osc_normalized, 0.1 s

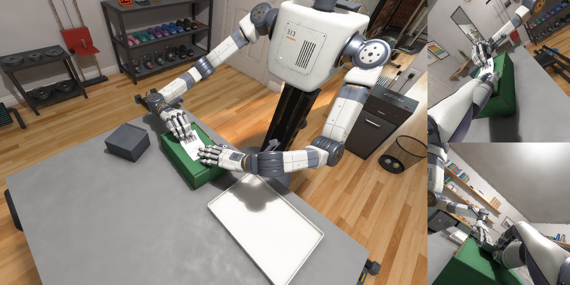R 592 -100 104, 8 85 -53, 5 53 85, 0, tips 15 40 123, 21 51 125, 4 52 124, -13 48 121, -27 50 109. L 560 67 41, 1 -24 -97, -24 94 -24, 31, tips 55 -104 75, 27 -144 97, 4 -156 99, -17 -147 95, -40 -123 85. Base. Camera 930 329 655, -51 -45 -73, -72 69 8

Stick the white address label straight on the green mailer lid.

[0.000, 0.000, 0.000, 0.000, 0.000, 0.000, 1.00, 0.000, 0.000, 0.000, 0.000, 0.000, 0.000, 0.000, 0.000, 0.000, 0.000, 0.000, 0.000, 0.000, 0.000, 0.000, 0.000, 0.000, 0.000, 0.000, 0.000, 0.000, 0.39, 0.000, 0.000, 0.000, 0.000, 0.000, 0.000, 0.002, 0.008, 0.011, 0.000, 0.003, 0.007, 0.000, 0.000, 0.000, 0.000, 0.000, 0.000]
